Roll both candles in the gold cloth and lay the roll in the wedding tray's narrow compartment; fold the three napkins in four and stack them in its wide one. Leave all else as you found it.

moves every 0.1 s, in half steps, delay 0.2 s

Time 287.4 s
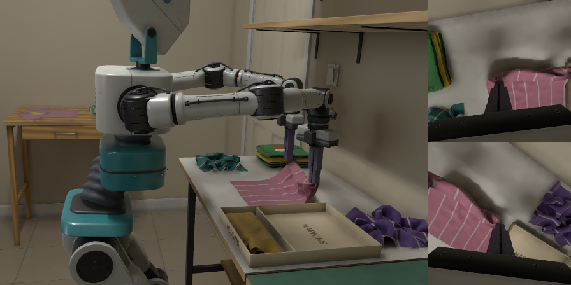C513 R580608574504600501559499419002e529537516 L569606628503600501522500402002e498535656

hold
hold
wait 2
R480490498497504508500 L478492499498500510500
R459480496496510517500 L455484498496500517500e494486507
R449476498495512519500 L446480497497500519500
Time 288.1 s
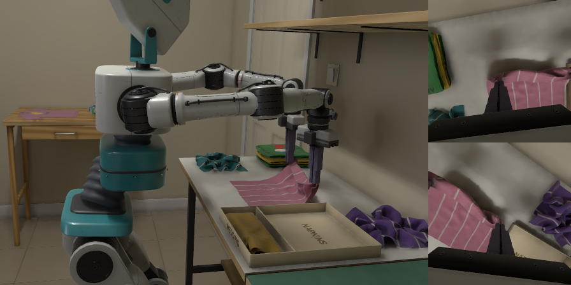C513 R580608574504600501558499419002e529537516 L569606628504600501521500402002e498535657

R448478496494512520500 L446484497495500519500
R450490496494512520500 L447496494494502522500
R449504494494510522500 L449506494495502524500
R448510490492510523500 L450512489495500524500
R448510490492510523500 L450514489496500521500
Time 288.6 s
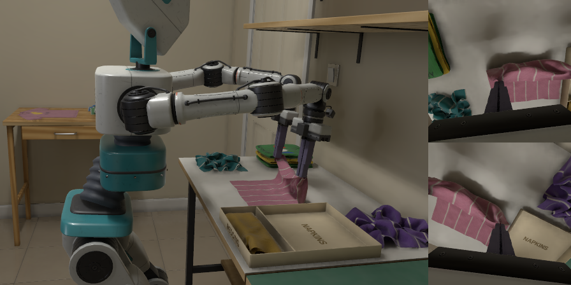C513 R566603573485599496549504413002e529536517 L555603627485599497521500402002e497534659

R450518491495508518500 L451520493496500517500
R454528489497508512500 L455528491497500512500e495510518
R457534490495508509500 L457532490498500510500
R459532492495508509500 L462532493500500509500
R473520494 L476520495
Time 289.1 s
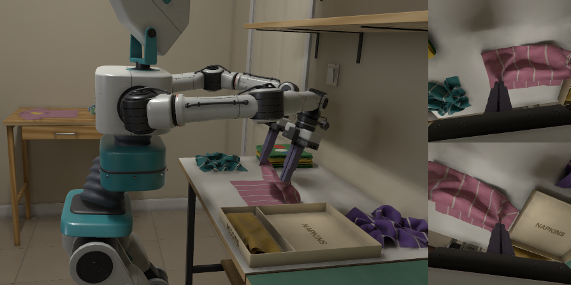C513 R554607571470595493541506409002e529539515 L543607624470595493521500402002e496537662

R492506497499502503500 L490506498499500503500
hold
hold
R500500500
L502500499
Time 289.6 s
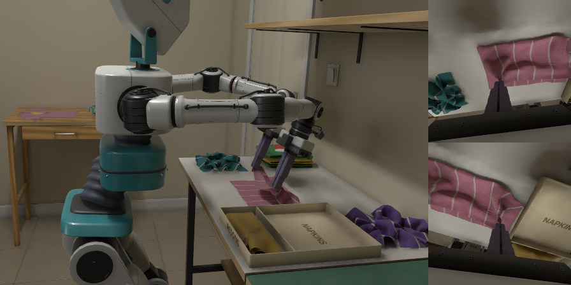C513 R548612569466594492537506407002e530542512 L537612623466594493521500402002e495539664

R497498499e498490496 L500500500
R490498491503500497500 L492500492501500497500
R483496486504498494500 L485498487501500493500
R479494481504498494500 L483498481501500493500
R477494482502498495500 L483498481499500494500
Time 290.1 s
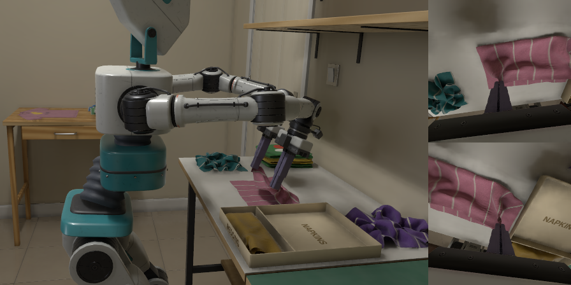C513 R547612568468594493538506408002e529540510 L536612622467594493521500402002e495539665

R477496482502498495500 L483500481499500494500
R477498482501498493500 L480500485501500493500
R476508491502504490500 L477510492502500490500
R475518502501508487500 L475522502503500488500e481488528
R472524506500508485500 L475526507503500486500
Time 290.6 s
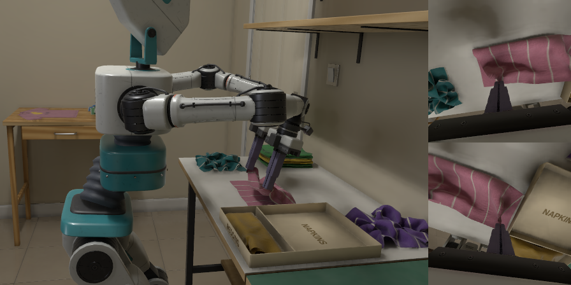C513 R540611563475597495540505408002e528538499 L531612617474596494521500402002e493537669

R475526507502508484500 L475526507503500486500
R483526507503510486500 L482524508503500486500
R491528510503510488500 L487524510503500486500
R492530512503508488500 L491524510503500488500
R491528510502508488500 L491522510502500488500
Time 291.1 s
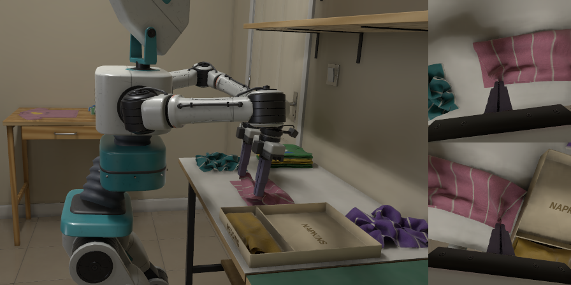C513 R534618565489599498531502405002e527538494 L525619619489599498521500402002e486535678

R496516506500506491500 L494514507501500493500
R499506503
hold
hold
hold
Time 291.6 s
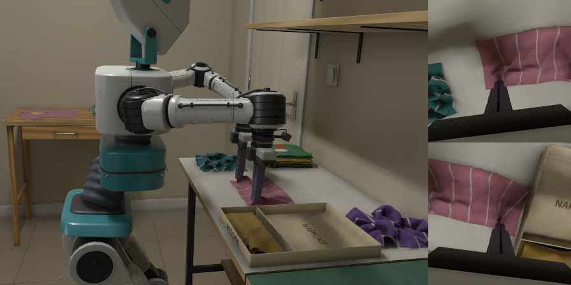C513 R533622567496600499528500404002e527539494 L524622621495600499521500402002e485536680

R496506502501502497500 L496506500500500496500
R494512501500504496500 L488512498501500493500
R491514500502504495500 L485512500501500493500
R491512500502504495500 L487512499502500495500
R495514498 L490514498
